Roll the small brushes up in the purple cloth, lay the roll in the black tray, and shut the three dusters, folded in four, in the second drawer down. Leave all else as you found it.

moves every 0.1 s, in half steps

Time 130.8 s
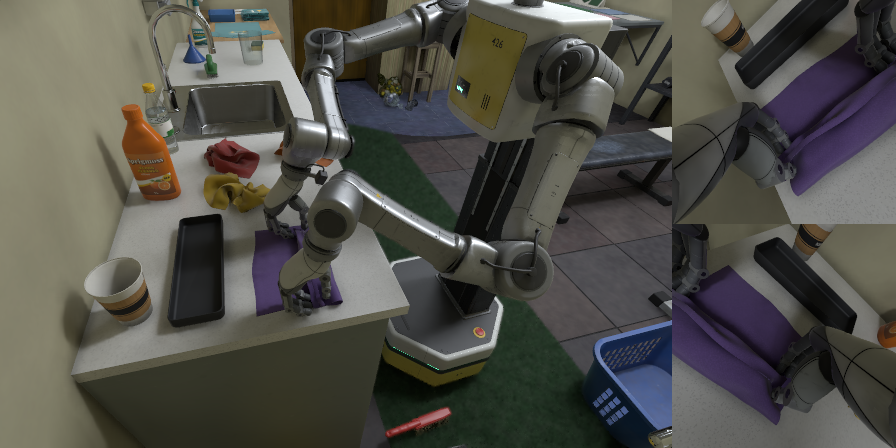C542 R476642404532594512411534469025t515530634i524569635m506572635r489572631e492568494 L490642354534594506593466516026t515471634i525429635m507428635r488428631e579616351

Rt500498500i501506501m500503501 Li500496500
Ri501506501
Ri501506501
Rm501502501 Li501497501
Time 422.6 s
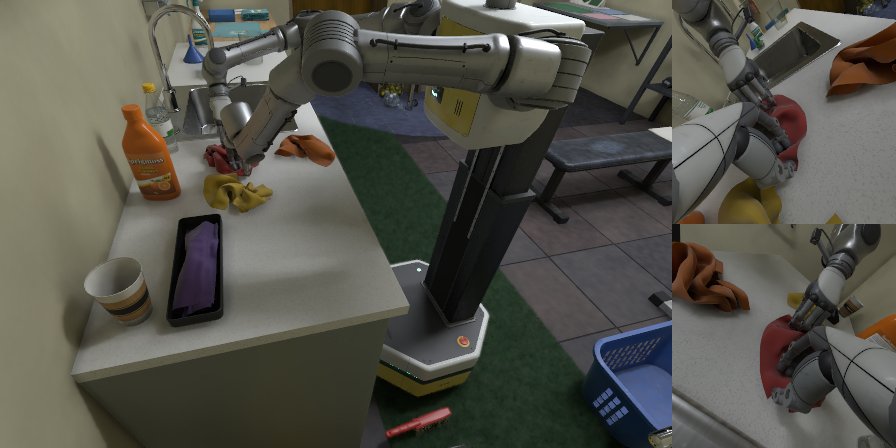C542 R414643511500600499531499405025t515531634i524572635m506573635r488573631e480569567 L432643472499600501545502411017t517462631i524431634m507428634r489429631e497544404

R502506498t500505499i500497499m500499499r500495500 Lt500493498i500505499m500504499r500503500
Rt501512497i500492498m500496499 L502506498t499496499m500503500
Rt501515496i499491498m500495499 L503508496t499497500i500503500r500503500
Rt501512497 L505508497t499498500m500502500
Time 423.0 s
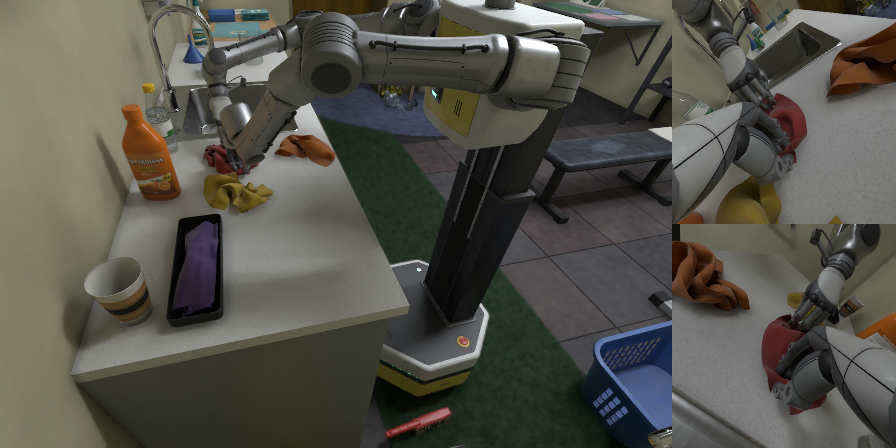C542 R414644511500600499531499405010t517541631i524566634m506569634r488568631e480569567 L432644472499600502545502411005t518456630i524436633m507432633r489432631e497544403

R504504499t499505499m500498500r500498500 Lt498501501m500501501r500503500
Rt498498501i500500501r500497500 Lt498504502i500499501r500503500
R504506501t498495502i501501501m500500501 Lt498506502i500497501
Rt498494502i501502501r500498500 Lt498506502i500497502m500499501r500502500
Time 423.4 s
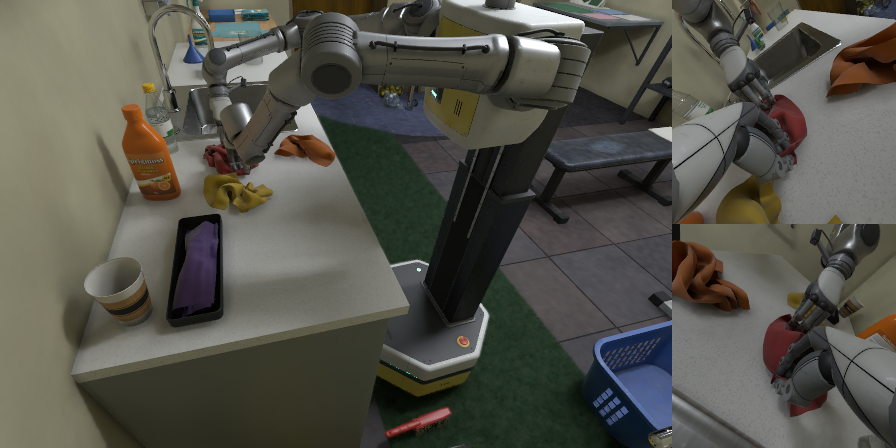C542 R414644511500600498531498405006t518543631i524563634m506568634r488565631e480570567 L432644472499600502545502411006t518457631i524437633m507434633r489435631e497544403

Rt499495502r500498500 Lt498506502
R502508498t499496501 Lt498506502i501497502m500499501
Rt499495501i500503501 Lr500501500
R502510500m500501501
L502508498m500500501
R502508500t499495501r500501500 Lt499505502r500499500
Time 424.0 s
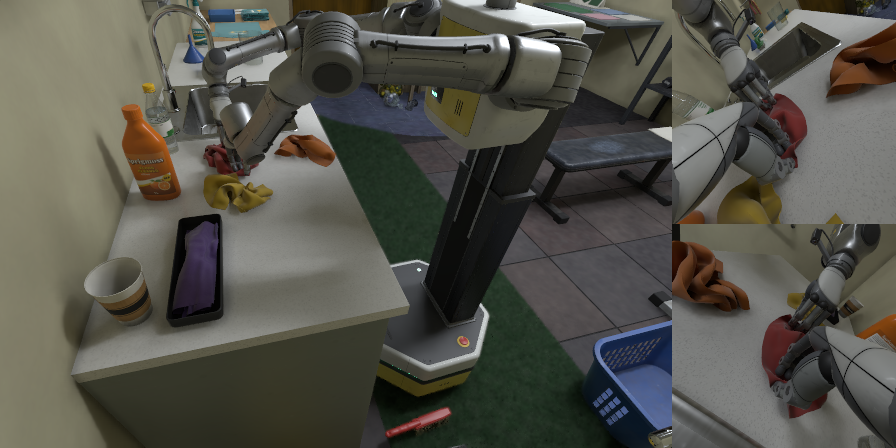C542 R414643511500600498531498405010t517539632i524564634m506567634r488564631e480570567 L432643472499600502545502411011t517461633i525436634m507433635r489437631e497544403

Rt499495502r500502500 Lt499504502i500498501r500498500
Rt499497502i501500501m500497501 Lt499504501r500499500
Rt499501500i500501500m500500501r500499500 L504510499t500497499i500502499m500502499r500503500
Rt500508498i500496499m500498499r500497500 Lt500490497i499506498m500504499
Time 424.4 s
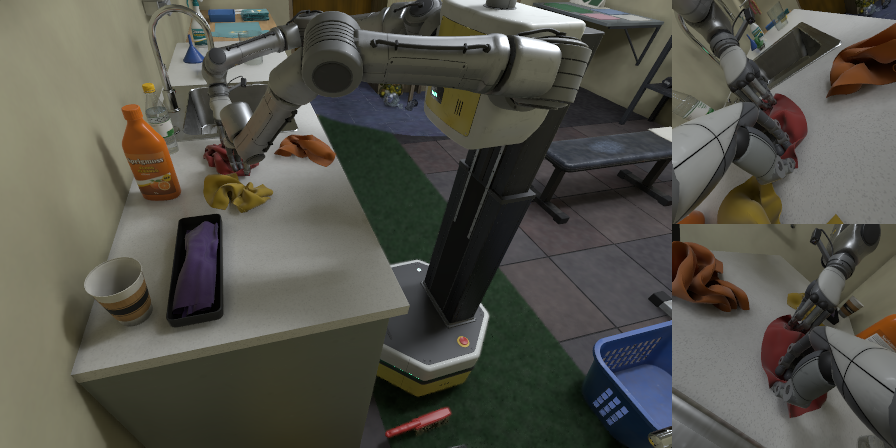C542 R414643511500600498531498405010t517539633i524565634m506566635r488564631e480570567 L432643472499600502545502411009t517461633i524436634m507434634r489437632e497544404

Rt501514496i499493498m500497499 L504508499t501486496i499508498m500505499
R504508499t501513496 Lt500489496
Rt500508497r500499500 Lt500492497r500501500
Rt500507497i499495499m500498500r500498501 L504508499t500491497i500505498m500502499r500502500
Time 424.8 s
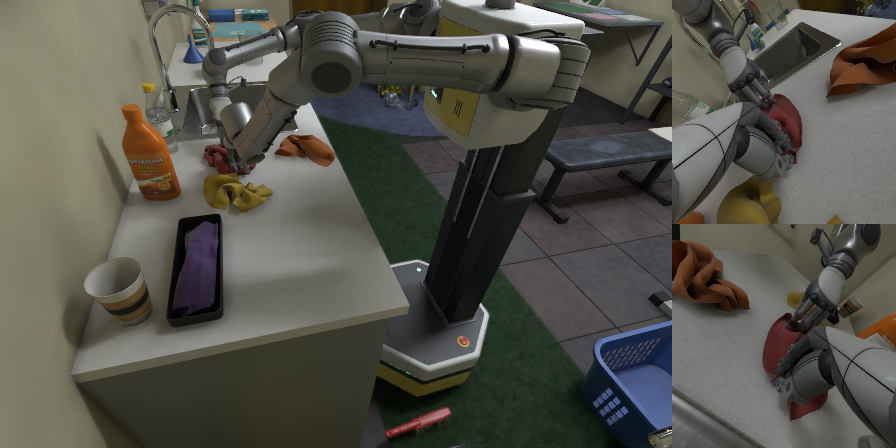C542 R414644511500600498531498405000t518546631i524561633m506563634r488562631e480570567 L432643472499600502545502411001t518455632i524440634m507438634r489439632e497544403

Rt500507497 Lt500491497
R504508501t500508498 Lt500491497
Rt500508497m500498499r500499500 Lt500491497i499506499
Rt500509497i500494499r500499500 L504508499t500491497
Rt500509497m500498500 Lt500491497m499502500r500501500
Rt500509497i500494498r500499500 Lt500490497i499506498m499503500
Rt500510496i499494498m500498500r500498500 Lt500490496r500502500
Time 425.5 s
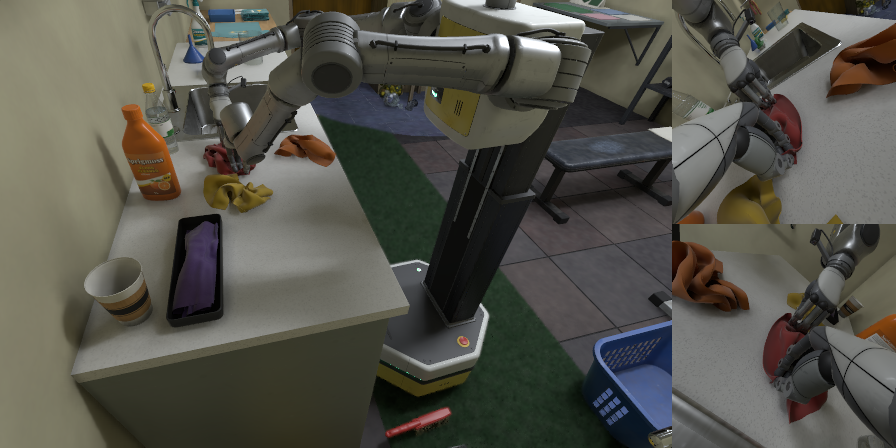C542 R414643511500600498531498405000t518546632i525560634m506560634r489559632e480570567 L432643472499600502545502411000t518455632i524440634m506439634r489441632e497544403

Rt500510496 Lt500489496i499507498m500503499
Rt500510497i499493498 Lt500489496
Rt500510497 Lt500489496
Rt500510496 Lt501489496m500503499
Rt500511496m500498500r500499500 Lt501489496
R504506499t500511496i499492498 L504506499t501488496
R504494501500502498500t500511495i499492497 L504494499t501488496r500501500
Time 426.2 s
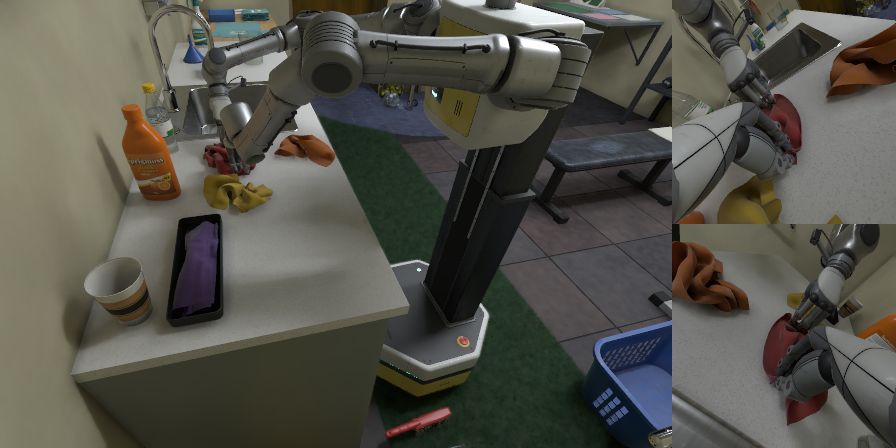C542 R414643511500600498530498405000t518546633i525560635m506559634r489557632e480570567 L432643472499600502545502411000t518455633i524440635m506440634r489442632e497544403

R504476501500504498500t501511495m500498499r500499500 L504476499t501488496i499508498
R504454499500506500500t501512495i498491497m500497499r500498500 L505454497t501488496i499509497m500503499
R508438500500510500500t501512496 L507440497500498502500t501488496m500504499r500501500
R512434502498514500500t501512496m500498499 L509436496502494502500t501487495
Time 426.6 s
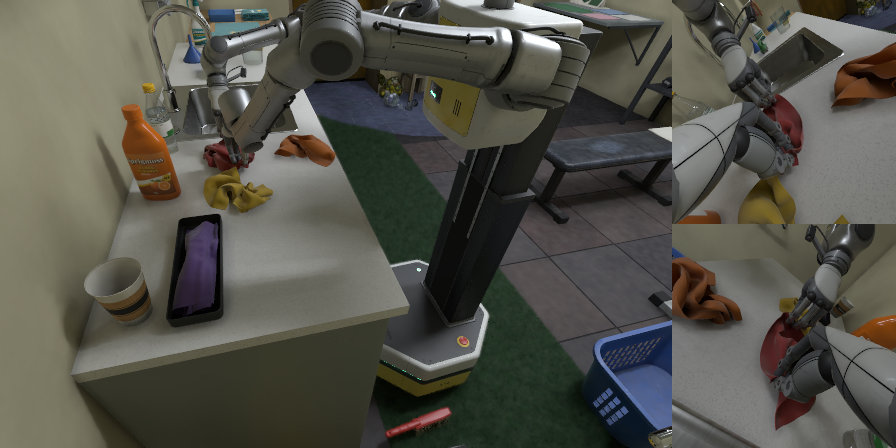C542 R415634511501600498525498403000t518546633i524559635m506558634r489555632e481565571 L432634472499600502546502411000t518455633i525440635m506440635r489443632e498536402

R512436502494516499500t501512495e513462525 L507438495504490503500t501487495r500502500
R512438502492516498500t501513495m500497499 L507438495507486503500t501487495i498510496m500504498
R512440502492518498500t501513495 L507440493507486503500t501487495
R514440503492518498500t501513495 L509440494507486503500t501487495
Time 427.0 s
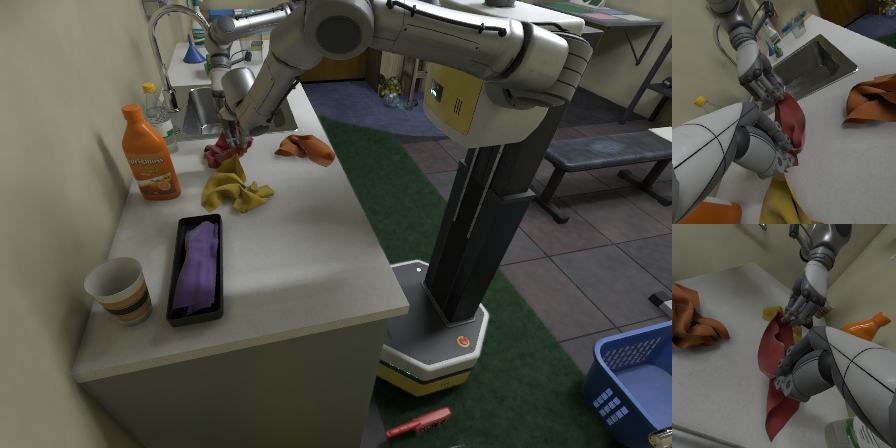C542 R417620512501600493512493401000t518546633i524560635m506558634r489555632e485558578 L433620471496600506554507416000t518455633i524440635m506440635r489445632e500526396

R515438505492518500500t501513495 L509438494507486505500t501487495
R515438505490518500500t501513495 L509438494507486505500t501487495
R518438503490518498500t501513495 L511440494507488505500t501487495
R518440501490518498500t501513495r500499500e522464523 L513440494507490505500t501487495
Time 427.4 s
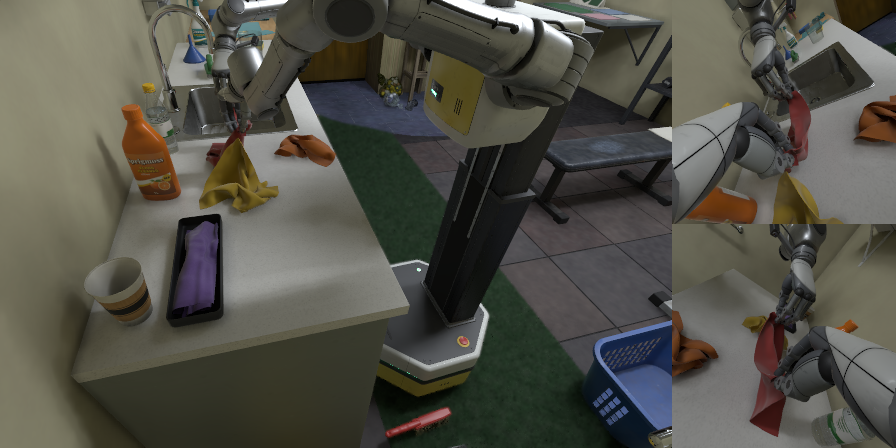C542 R419607513500599487499487401000t518547633i524560635m506558634r489555632e491551585 L434607470491599510561514422000t518455633i524440635m506440635r489445632e504518389

R520442502490516500500t501513495 L516442493507492505500t501487495
R522440502489514502500t501513495 L520442492509494506500t501487495
R524440503489512502500t501513495 L522442492509494506500t501487495
R526442503489512502500t501513495i499490496 L524442492509496508500t501487495
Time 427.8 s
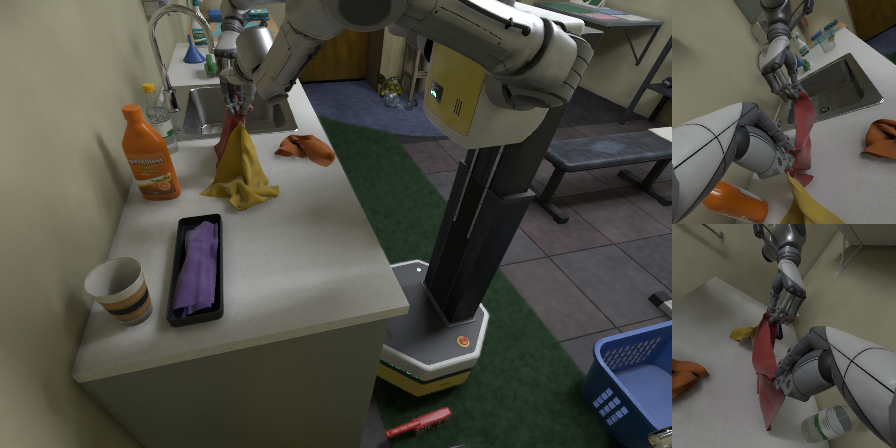C542 R423595513497598480490480403000t518547633i524560635m506558635r489554632e499544591 L437595469486598515564521426000t518455633i524440635m506440635r489445632e508513381

R526442501487512502500t501513495 L522442492509496508500t501487495
R524442501487512502500t501513495 L522444492509494506500t501487495
R524442501487512502500t501513495 L522442494509494506500t501487495
R524442503490514500500t501513495 L522442494509496508500t501487495
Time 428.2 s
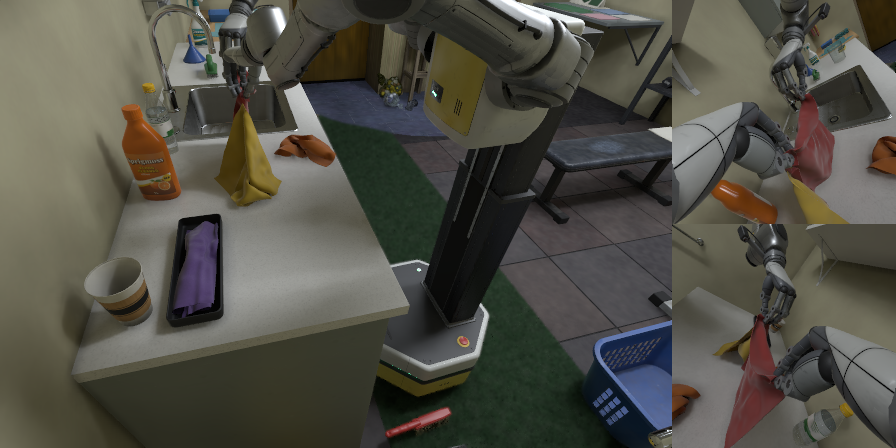C542 R428582513494596472481471406000t518547633i525560635m506558635r489554632e506538596 L441582468480596521566529430000t518455633i524440635m506440635r489445632e513509373

R524446501490512500500t501513495 L522448492507496507500t501487495
R520456500492508500500t501513495 L518460493505496505500t501487495
R515472499494506501500t501513495 L511474496504498503500t501487495
R506488499t501513495 L506488499t501487495
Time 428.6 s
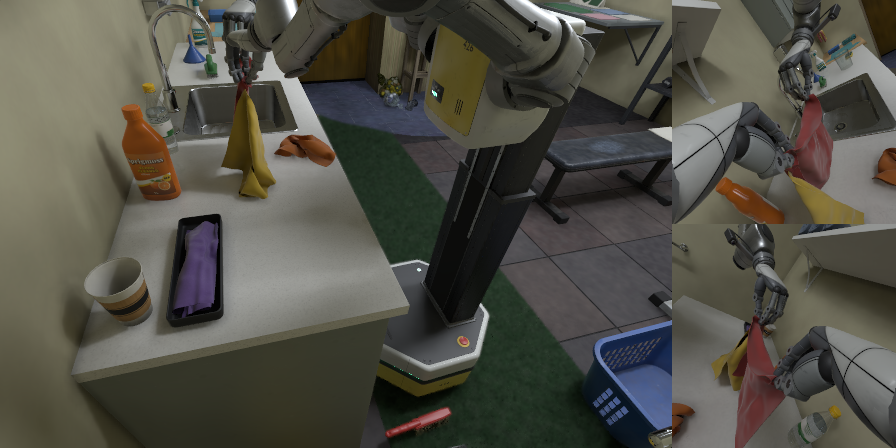C542 R431574514492594468475467409000t518547633i525560635m506558635r489554632e512533599 L444574467476594523566534433000t518455633i524440635m506440635r489445632e516506368

Rt501513495 L504498499502500500500t501487495
Rt501513495 Lt501487495
Rt501513495 L503502496t501487495
Rt501513495 Lt501487495
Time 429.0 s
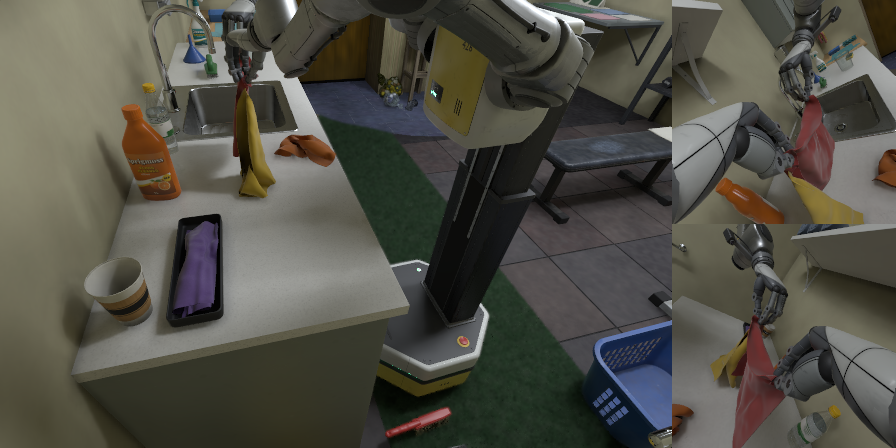C542 R431574514492594467475466409000t518547633i525560635m506558635r489554632e513533599 L443574467476594524566534433000t518455633i524440635m506440635r489445632e516507367

Rt501513495 Lt501487495
R506498499t501513495 Lt501487495
Rt501513495 Lt501487495
Rt501513495 Lt501487495
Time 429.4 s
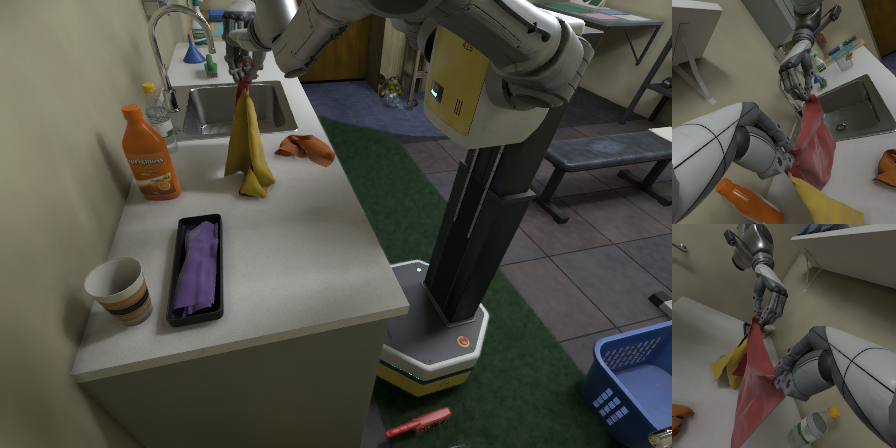C542 R431574514492594467475466409000t518547633i525560635m506558635r489554632e513533599 L444574467476594524566534433000t518455633i524440635m506440635r489445632e516507367

Rt501513495 Lt501487495
Rt501513495 Lt501487495
Rt501513495 Lt501487495
Rt501513495 Lt501487495
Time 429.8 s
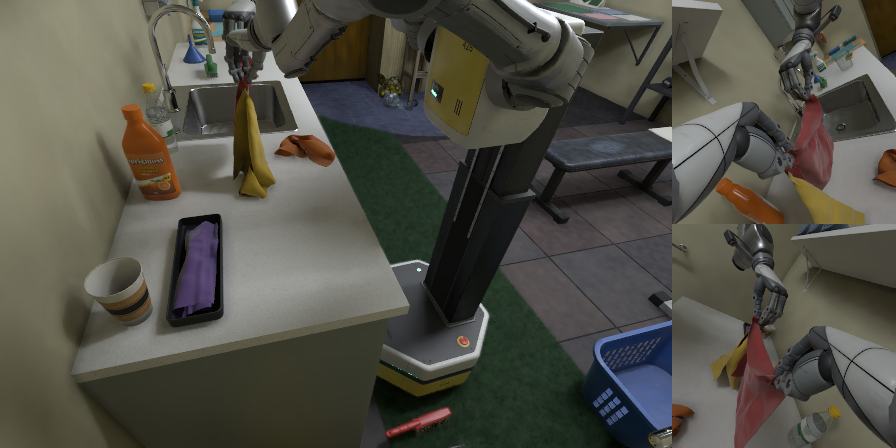C542 R431574514492594467475466409000t518547633i525560635m506558635r489554632e513533599 L444574467476594524566534433000t518455633i524440635m506440635r489445632e516507367

Rt501513495 Lt501487495
Rt501513495 Lt501487495
Rt501513495 Lt501487495
Rt501513495 Lt501487495
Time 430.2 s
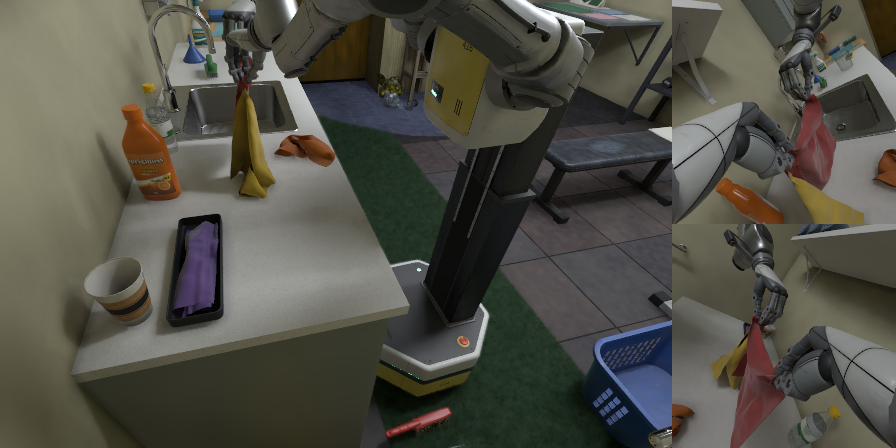C542 R431574514492594467475466409000t518547633i525560635m506558635r489554632e513533599 L444574467476594524566534433000t518455633i524440635m506440635r489445632e516507367

Rt501513495 Lt501487495
Rt501513495 Lt501487495
Rt501513495 Lt501487495
Rt501513495 Lt501487495
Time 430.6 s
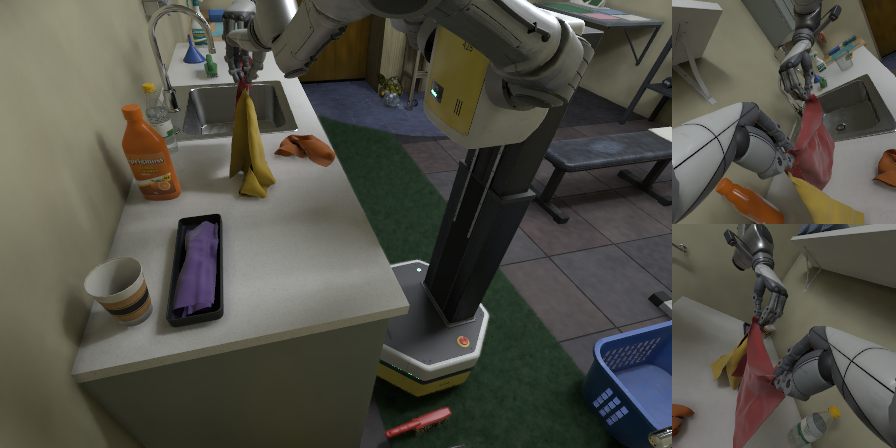C542 R431574514492594467475466409000t518547633i525560635m506559635r489554632e513533599 L444574467476594524566534433000t518455633i524440635m506440635r489445632e516507367

Rt501513495 Lt501487495
Rt501513495 Lt501487495
Rt501513495 Lt501487495
Rt501513495 Lt501487495
Rt501513495 Lt501487495
Rt501513495 Lt501487495
R503502496t501513495 L502502498t501487495
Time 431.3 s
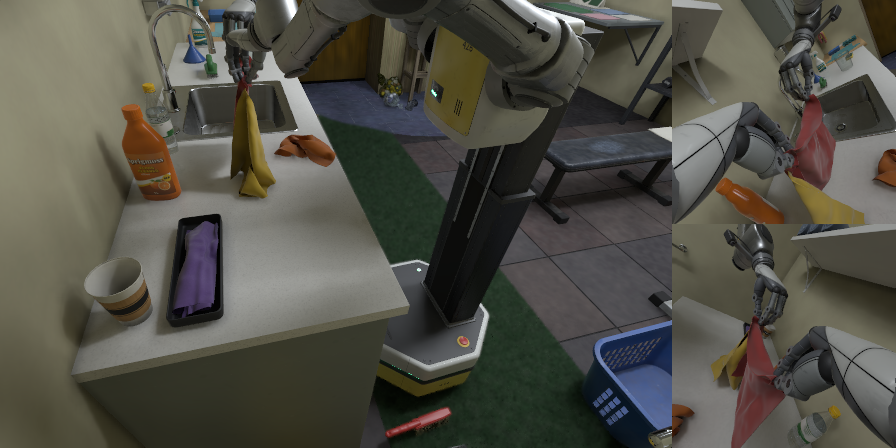C542 R431574514492594467475466409000t518547633i525560635m506559635r489554632e513533599 L444574467476594524566534433000t518455633i524440635m506440635r489445632e516507367

R493510493502498500500t501513495 L493508495498502500500t501487495
R482520490504494499500t501513495e465514481 L480518490496506497500t501487495
R464532485508492500500t501513495 L464530487493508495500t501487495
R453538481511490498500t501513495 L452540485491510492500t501487495
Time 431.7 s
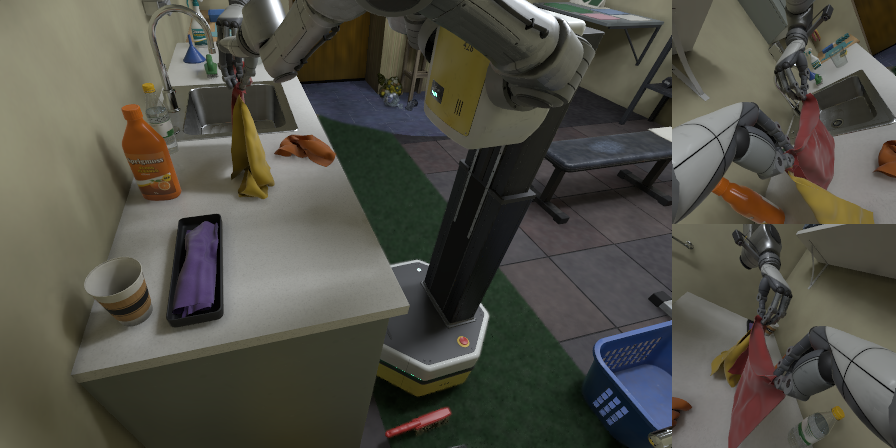C542 R426578512494595471479470407000t518547633i525560635m506559635r489554632e507536596 L438579466480596522564530429000t518455633i524440635m506440635r489445632e515507370

R451544478513488498500t501513495 L449542482491512492500t501487495
R455546479513488498500t501513495 L452544483491512492500t501487495
R463548481514488501500t501513495 L460548484491512494500t501487495
R470552484514488501500t501513495 L470552488489512494500t501487495
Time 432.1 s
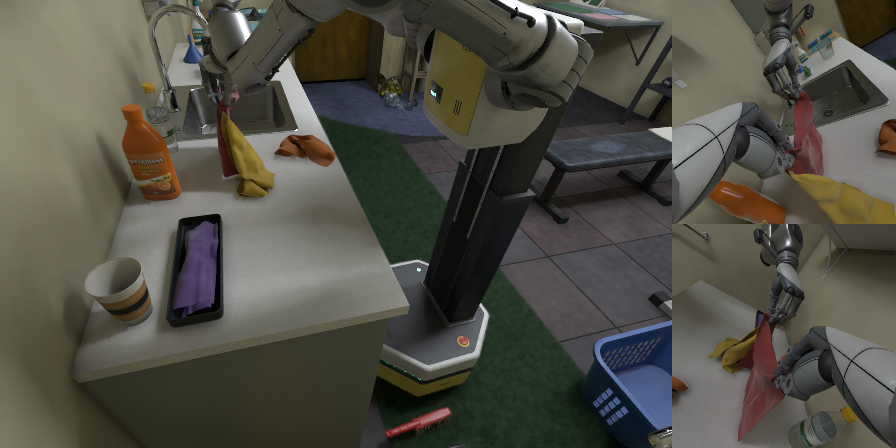C542 R416589508498598479488479403000t518547633i525560635m506559635r489554632e495543587 L428589462487598517558521422000t518455633i524440635m506440635r489445632e510507381

R480560488512488500500t501513495 L480560490489512494500t501487495e474528552
R487566493512488500500t501513495 L487564495489512494500t501487495e475536544
R495568495514488501500t501513495 L494568497489510494500t501487495
R499566496514490501500t501512495e473522472 L498568500491510494500t501487495
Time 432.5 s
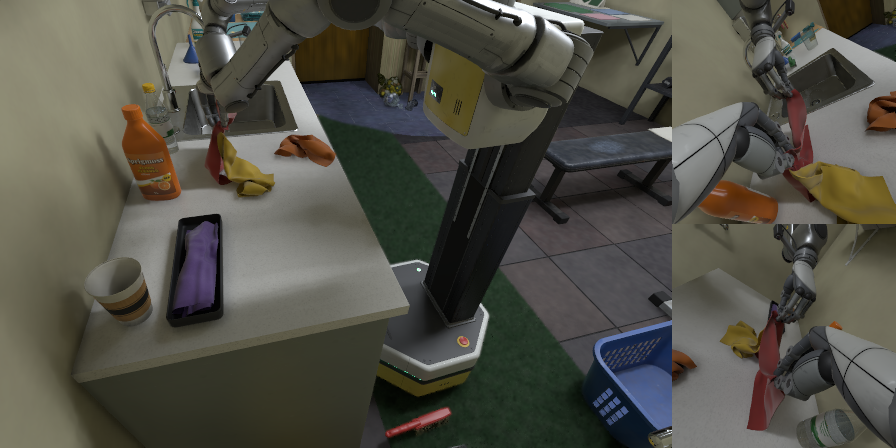C542 R413602507500599488497488401000t518547633i525560635m506559635r489554632e488549581 L425602461494599510552512416000t518455633i524440635m506440635r489445632e505514390

R509566498510490500500t501512495e484520479 L508568502493510497500t501487495
R516564499508490502500t501512495e490520488 L516568503493510497500t501487495
R526564503508492502500t501512495e498522498 L526566505493508497500t501487495
R529562506506494501500t501512495e502518502 L529562506494506497500t501487495
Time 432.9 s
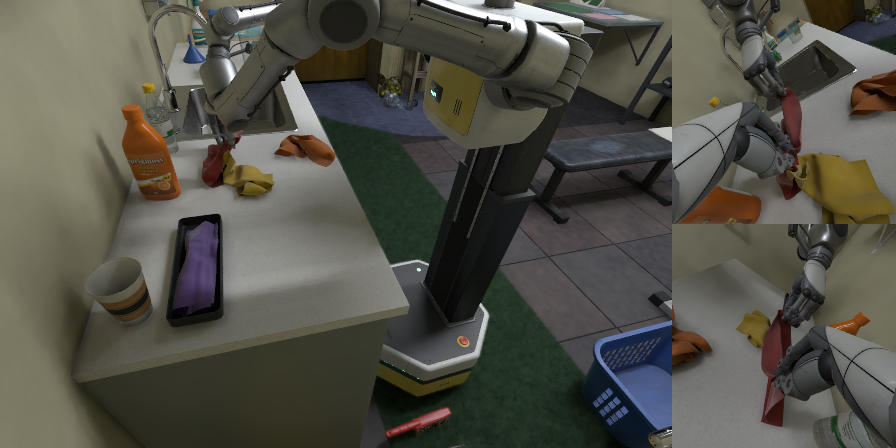C542 R416616508500600494503494400000t518547633i525560635m506559635r489554632e487554579 L428616462497600505547506412000t518455633i524440635m506440635r489445632e502522394

R533564506506494501500t501512495 L533562506494506499500t501487495
R534562505506494501500t501512495 L533564506496506499500t501487495
R534560505506494501500t501512495 L533562506496506499500t501487495
R536562505504494499500t501512495 L537562507496506497500t501487495
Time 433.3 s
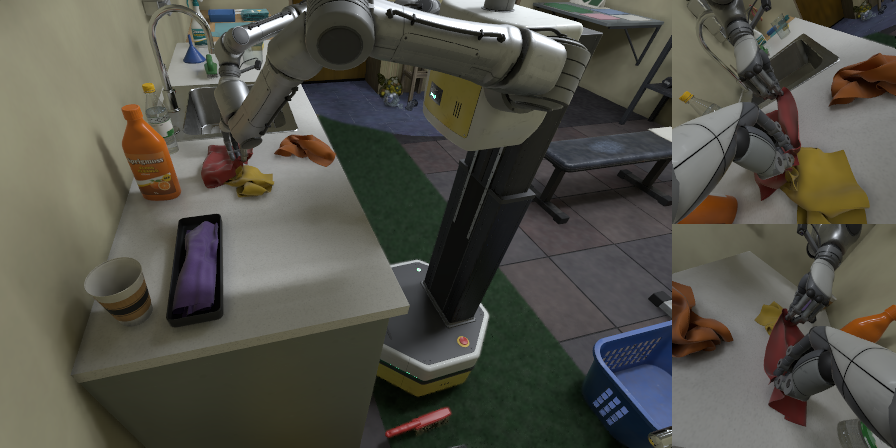C542 R423629510500600498507498400000t518547633i525560635m506559635r489554632e488558581 L435629464498600502543502410000t518455633i524440635m506440635r489445632e500529394

R539560508t501512495 L539560510t501487495
R539558510t501512495 L539558510t501487495
R533548506t501512495 L533548506t501487495
R524534503t501512495 L524534503t501487495
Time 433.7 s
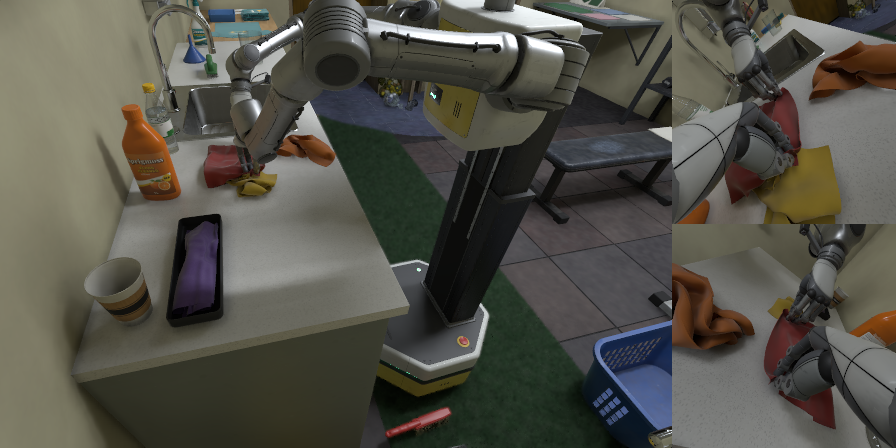C542 R429640511500600498508498400000t518547633i525560635m506559635r489554632e491562584 L441640466499600501542501409000t518455633i524440635m506440635r489445632e499537392

R514518501t501512495 L514518501t501487495
Rt501512495 Lt501487495
Rt501512495 Lt501487495
Rt501512495 Lt501487495
Rt501512495 Lt501487495
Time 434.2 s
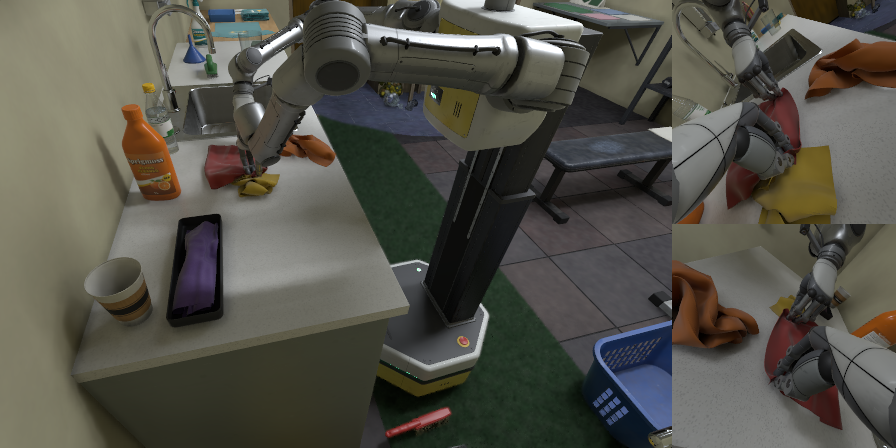C542 R430642512501600498508498400000t518547633i525560635m506558635r489554632e492563585 L442641466499600501542501409000t518455633i524440635m506440635r489445632e499538391

Rt501512495 Lt501487495
R500500498t501512495 Lt501487495
Rt501512495 Lt501487495
Rt501512495 Lt501487495
Rt501512495 Lt501487495
Rt501512495 Lt501487495
Rt501512495 Lt501487495
Rt501513495 Lt500490496i499508497m500502499r500498500
Rt501513495 Lt499501499i500499499m500495500r500491500
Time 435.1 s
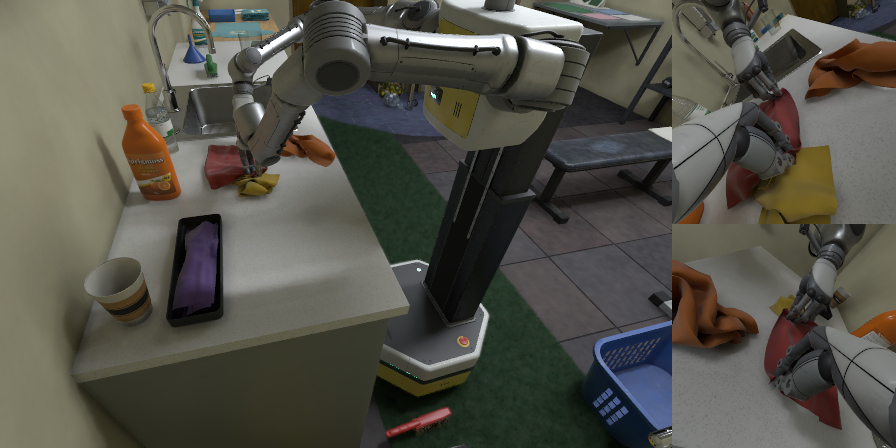C542 R430642512501600498508498400000t518547633i525560635m506559635r489554632e492563585 L442641466499600501542501409000t518455633i524440635m507440635r489444632e499538391

Rt501512495 Lt497514501i500488500m500487501r500483500
Rt501512495 L502502498t497519501i500485500m500486500r500487500
Rt501512495 Lt497520502i501484501m500487501r500491499
Rt501512495 Lt498515500i501492500m500491500r500493500
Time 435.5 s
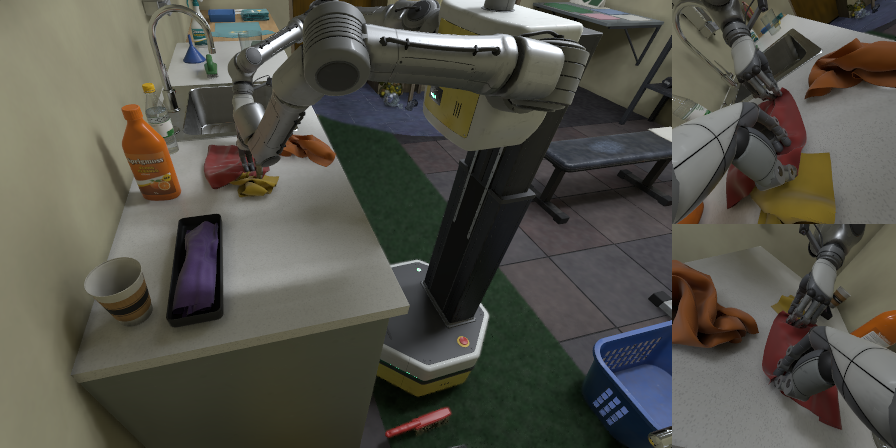C542 R430642512501600498508498400000t518547633i525560635m506558635r489554632e492563585 L442641466499600501542501409034t514474634i525424635m507425635r489429631e499539391

Rt501512495 Lt499507500i500498500m500496500
Rt501512495 Lt500499500i500501500m500499500
Rt501512495 Li500502500
Rt501512495 Lt501496500m500502500
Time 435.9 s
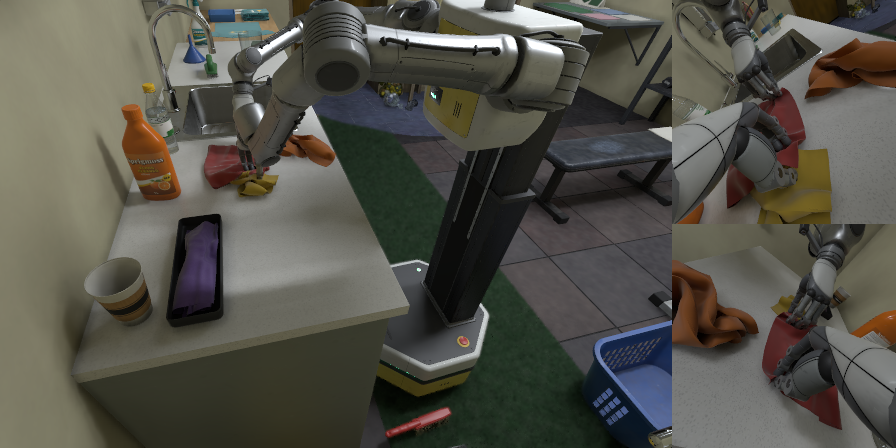C542 R430642512501600498508498400000t518547633i525560635m506558635r489554632e492563585 L442641466499600501542501409035t514475634i525424635m507423635r489424631e499539391

Rt501512495
Rt501512495
Rt501512495 Lt500496499i500501500r500502500
Rt501512495 Lt501491499i499504500m500501500r500504500
Rt501512495 Lt501488498i499506499m500502500
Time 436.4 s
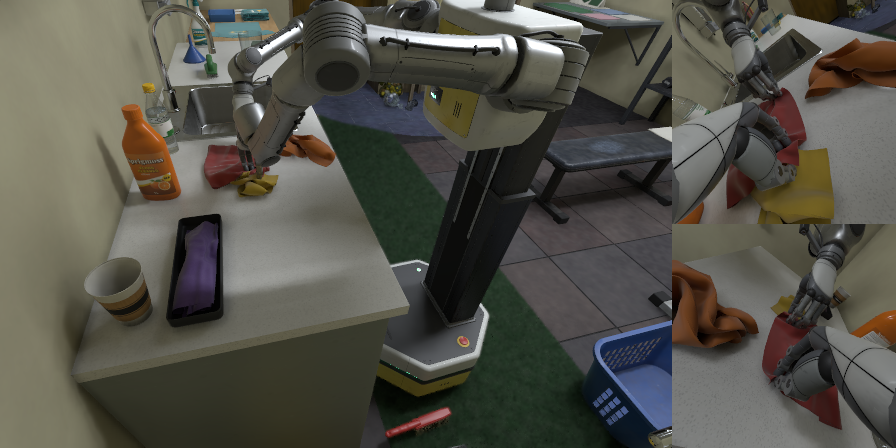C542 R430642512501600498508498400000t518547633i525560635m506558635r489554632e492563585 L442641466499600501542501409027t515469633i525427635m506425635r489427631e499539391

Rt501512495 Lt500491498i499506499m500503500r500503500
Rt501512495 L502486498t500497499r500504500
Rt501512495 L504462499t499501501i500501500m500502500
Rt501512495 L504444499t499503501i501499500r500503500
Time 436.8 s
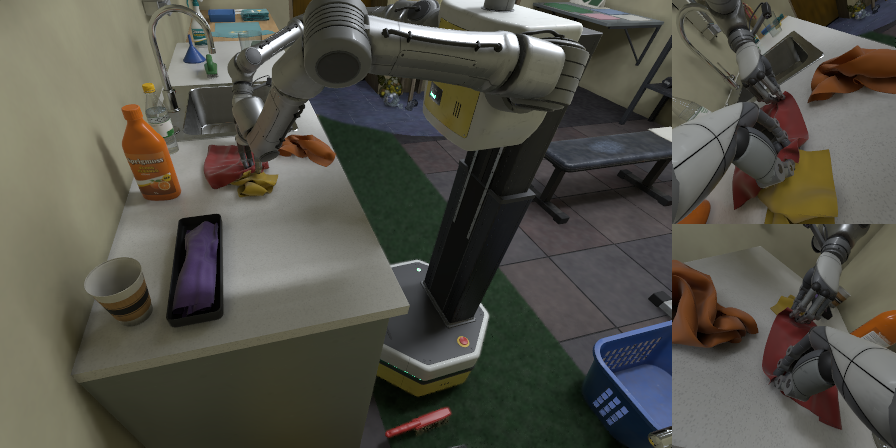C542 R430642512501600498508498400000t518547633i525560635m506558635r489554632e492563585 L442636466499600501542502409019t516464633i524431634m506428635r489431631e499535391

Rt501512495 L504440499t499504501i501498501
Rt501512495 L503456496t499508501i501495501m500498500r500494500
Rt501512495 Lt499508501i500494501m500496501r500492500
R500500498t501512495 L502498498
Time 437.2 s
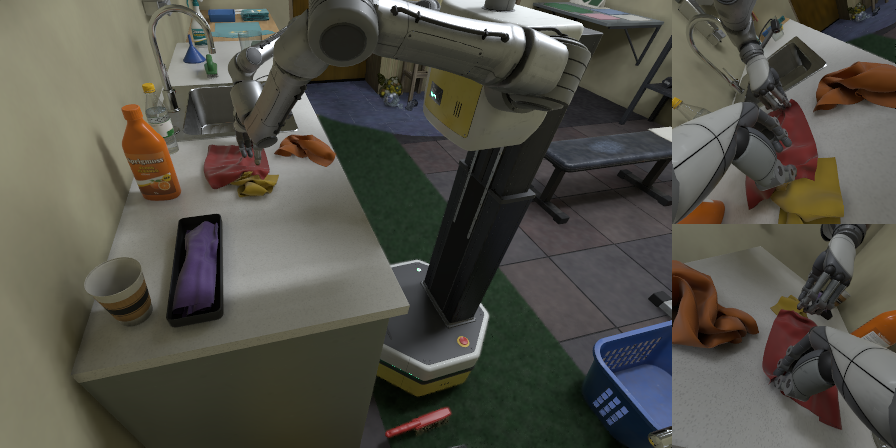C542 R430642512501600498508498400000t518547633i525560635m506558635r489554632e492563585 L442629466499600501542502409031t515472634i525426635m506425635r489425631e501527392

Rt501512495
Rt501512495
Rt501512495 Lt500501500
R504500503t501512495 L504500501
R500500508t501512495 L500502508
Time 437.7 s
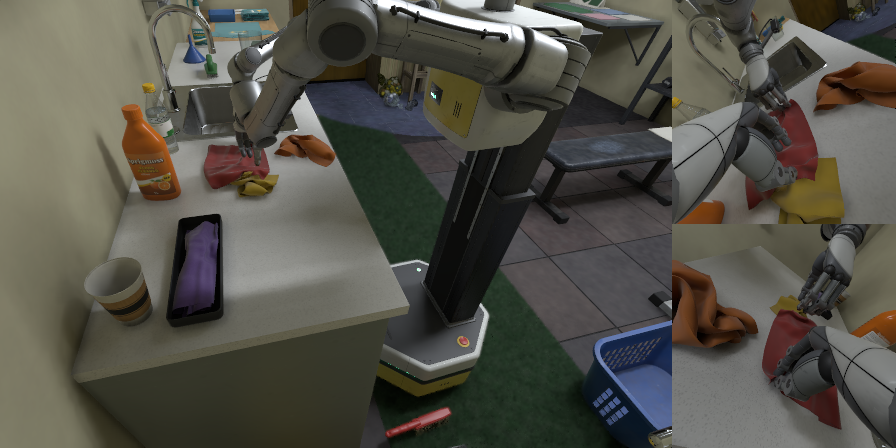C542 R430641512500600498508498400000t518547633i525560635m506558635r489554632e492563585 L442629466499600501542501409033t515474634i525424635m506424636r489424631e501527392

R497498518t501512495 L499504516500498500500
R494498529t501512495 L499506526500496500500
R495498538t501512495 L498506532500494500500
R494496540t501512495 L497506536
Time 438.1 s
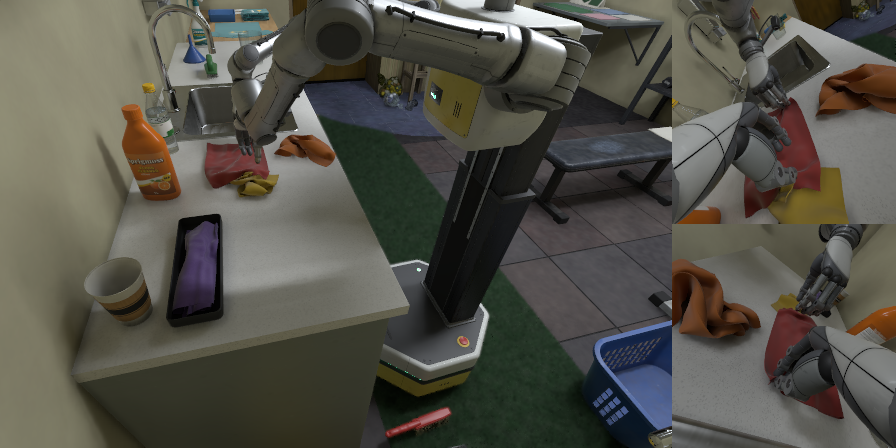C542 R428641517500600498508498400000t518547633i525560635m506558635r489554632e493563586 L441630471500600501544501410034t515474634i525424635m506424636r489424631e500528397

R494496540t501512495 L495506534502496502500
R493496537t501512495 L497508534502494502500
R493496535t501512495 L496508532
R493496537t501512495 L498508532500496500500
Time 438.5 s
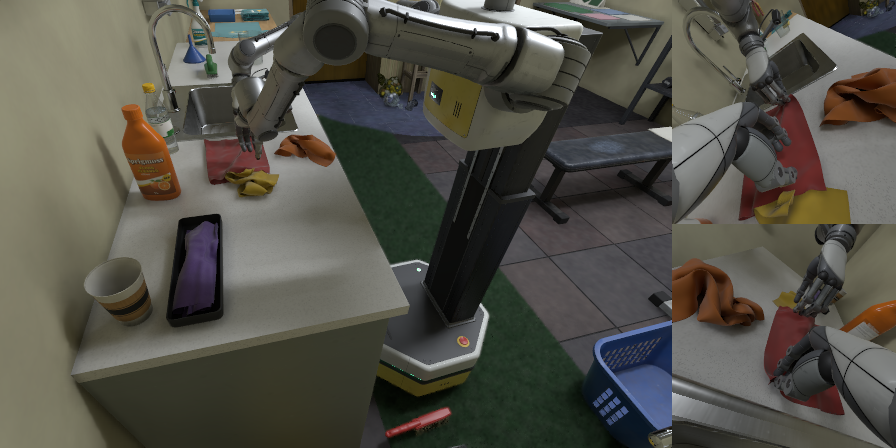C542 R426640526500600498508498400000t518547633i525560635m506558635r489554632e495562588 L440631479499600502547502412034t515474634i525424635m506424636r489424631e499530403

R495498536t501512495 L498506530500496500500
R496498530t501512495 L499504524500496502500
R499498518502500500500t501512495 L499502516
R501498506t501512495 L501500506
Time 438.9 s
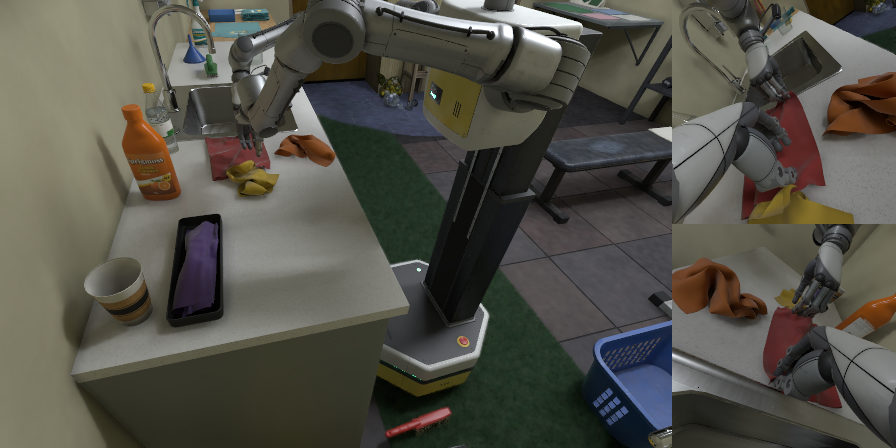C542 R425640532500600498508498400000t518547633i525560635m506558635r489554632e496562589 L439632484499600501549501413034t515474634i525424635m506424636r489424631e499531409

Rt501512495
Rt501512495
R502500498t501512495
Rt501512495 L502500498500496500500t500498500i500502500m500502500r500502500
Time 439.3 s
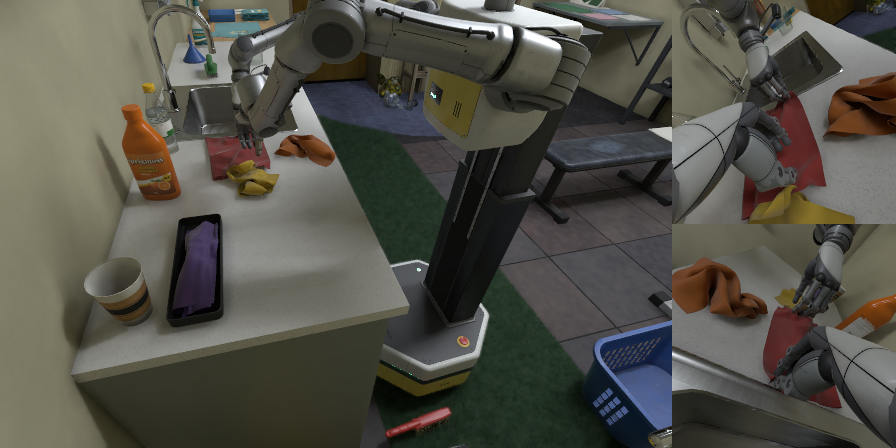C542 R425640532500600499508499400000t518547633i525560635m506558635r489554632e496562589 L439632484499600501549502413034t515474634i525424635m506424636r489424631e499531409

Rt501512495 L505500495500490500500t500496499i500503499m500502499
Rt501512495 L508498491502484500500t500500501i500501500m500501500r500501500
Rt501512495 L511496486502476500500t500499500i500501500m500501500
Rt501512495 L512494482500470500500t500494499i500503500m500502500
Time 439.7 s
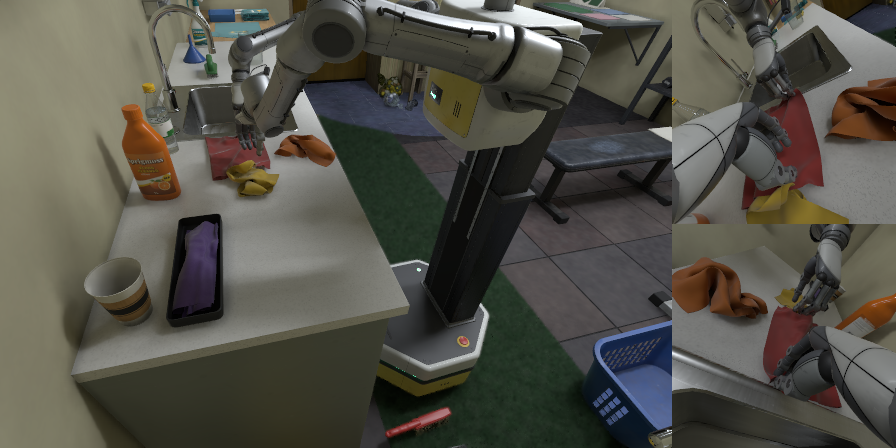C542 R425640532500600499508498400000t518547633i525560635m506558635r489554632e496562589 L440631483499600502559502419031t515473634i525426635m506426635r489425631e499530406

Rt501512495 L513494484500466500500t500499500i500501500m500501500
Rt501512495 L513494484500466500500t500501500i500499500
Rt501512495 L513496484500468500500m500499500
Rt501512495 L513496484500468500500
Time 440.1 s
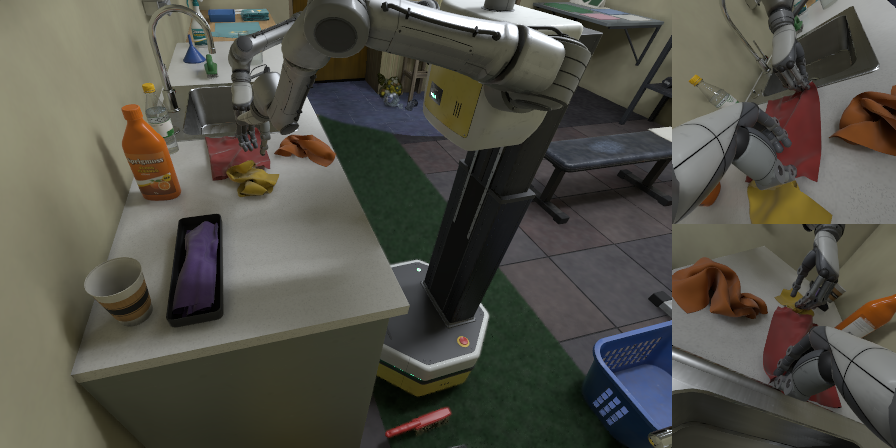C542 R425640532500600499508498400000t518547633i525560635m506558635r489554632e496562589 L442630480499600502577502436029t515472634i525427635m506427635r489425631e500527403

Rt501512495 L513496484500466500500
Rt501512495 L513496484500466500500
Rt501512495 L513496484498468500500e503488505
Rt501512495 L513496484498468500500
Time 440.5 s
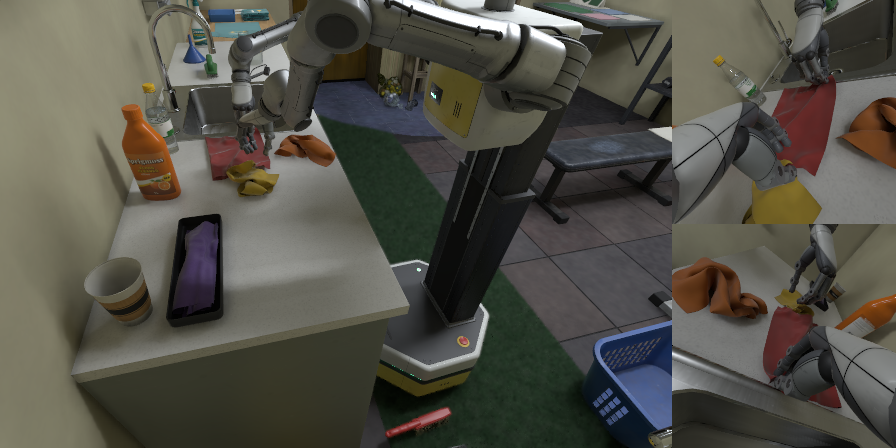C542 R425640532500600499508498400000t518547633i525560635m506558635r489554632e496562589 L444629477498600502590502456029t515472634i525426635m506426635r489425631e500525402

Rt501512495 L513496486500468500500
Rt501512495 L511498486500466500500
Rt501512495 L511500486498466500500
Rt501512495 L512502488498468500500e498506512
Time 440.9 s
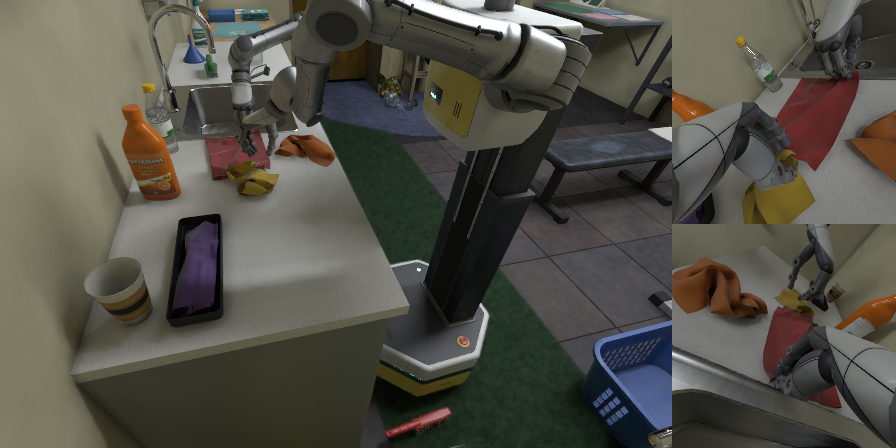C542 R425640532500600499508499400000t518547633i525560635m506558635r489554632e496562589 L445628474498600501598502479029t515472634i525426635m506426635r489425631e501524403

Rt501512495 L512506490500468500500e495516503
Rt501512495 L512508488500468500500
Rt501512495 L512508488498468500500
Rt501512495 L512508490498466500500
